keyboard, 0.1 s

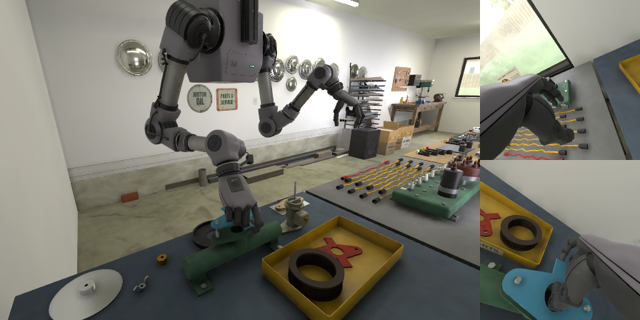R 7 338 505, -1 100 1, 44 2 -90, 25, tips 15 19 108, 23 74 109, 5 45 65, -12 42 57, -28 39 52. L 436 139 938, 0 100 0, -84 0 55, 56, tips 15 -11 124, 24 -82 126, 5 -82 126, -11 -40 66, -27 -38 59. Base. Camera 466, 0 30 96, 100 1 0

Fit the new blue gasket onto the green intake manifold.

R> f5 x15
